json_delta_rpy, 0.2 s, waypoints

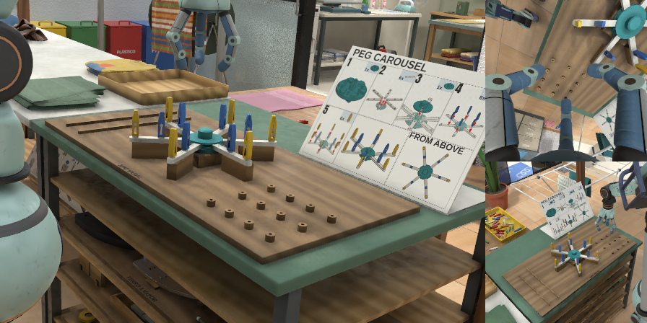R 362 -11 1110, 1 0 -100, 100 -2 1, 66, tips 0 -41 146, 36 21 147, -35 21 147. Base. Camera -295 -907 1302, 62 71 -32, 77 -63 8

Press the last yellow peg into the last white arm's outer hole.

{"arm": {"position": {"x": -0.2, "y": 1.4, "z": -2.0}, "rotation": {"roll": 0.0, "pitch": 0.1, "yaw": 0.0}, "grip": 0.41, "thumb": {"thumb_x": 0.0, "thumb_y": 6.0, "thumb_z": 0.0}, "index": {"index_x": -5.0, "index_y": -3.0, "index_z": 0.0}, "middle": {"middle_x": 5.0, "middle_y": -3.0, "middle_z": 0.0}}}
